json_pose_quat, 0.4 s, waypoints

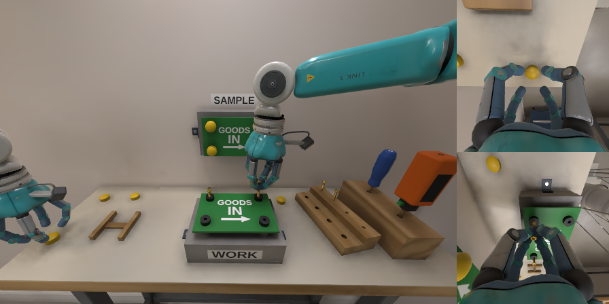R 463 -73 129, -4 5 -100, -70 71 7, 0, tips 0 -5 124, 6 0 123, 0 8 124, -6 0 123. L 411 426 38, 1 0 -100, -71 -70 0, 40, tips 0 27 123, 27 0 123, 0 -27 123, -27 0 123. Base. Head 0 25. Camera 168 0 349, 91 0 -42, 0 -100 0
{"right": {"position": [0.463, -0.073, 0.129], "rotation": [0.008, 0.379, -0.925, -0.033], "gripper": 0.000, "thumb": [0.000, -0.005, 0.124], "index": [0.006, 0.000, 0.123], "middle": [0.000, 0.008, 0.124], "ring": [-0.006, 0.000, 0.123]}, "left": {"position": [0.411, 0.426, 0.038], "rotation": [0.000, 0.922, -0.386, 0.005], "gripper": 0.040, "thumb": [0.000, 0.027, 0.123], "index": [0.027, 0.000, 0.123], "middle": [0.000, -0.027, 0.123], "ring": [-0.027, 0.000, 0.123]}, "base": [0.000, 0.000, 0.000], "head": [0.000, 0.436]}

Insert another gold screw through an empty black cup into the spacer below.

{"right": {"position": [0.455, -0.074, 0.128], "rotation": [0.007, 0.379, -0.925, -0.029], "thumb": [0.000, 0.004, 0.118], "index": [-0.006, 0.003, 0.116], "middle": [0.000, -0.011, 0.112], "ring": [0.006, 0.002, 0.116]}, "left": {"rotation": [0.001, 0.922, -0.386, 0.002], "gripper": 0.039, "thumb": [0.000, 0.027, 0.124], "index": [0.026, 0.000, 0.124], "middle": [0.000, -0.026, 0.123]}, "base": [0.000, 0.000, 0.001], "head": [-0.001, 0.436]}
